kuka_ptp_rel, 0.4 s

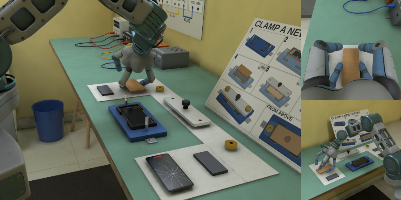R joints -40 62 45 87 -51 32 83, 662 160 44, 29 60 -74, 41 -78 -47, 76, tips 0 -45 156, 42 0 156, 0 50 157, -50 0 157. Torso joints 556. Base. Camera -73 -592 387, 69 61 -39, 67 -74 2

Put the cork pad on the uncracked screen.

PTP_REL {A1 0.13, A2 1.16, A3 -2.30, A4 1.46, A5 -1.03, A6 1.16, A7 0.12}
GRIP(59.6)
SET_thumb({thumb_x 0.0, thumb_y -1.2, thumb_z -0.5})
